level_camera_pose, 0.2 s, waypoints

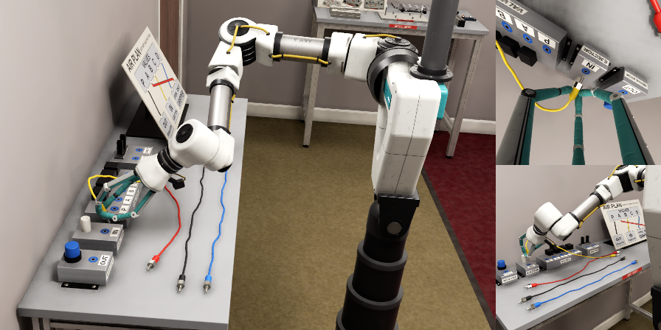R -283 788 1192, -73 69 3, -5 -1 -100, 8, tips 0 -20 199, 4 3 198, -4 3 198. Base. Camera 894, 3 47 88, 100 -7 0
R429697548427569503495499400008t500500500i500500500m500500500 B500500500

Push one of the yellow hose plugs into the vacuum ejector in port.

R428699548427568503496500400005t500509498i489494495m511493495
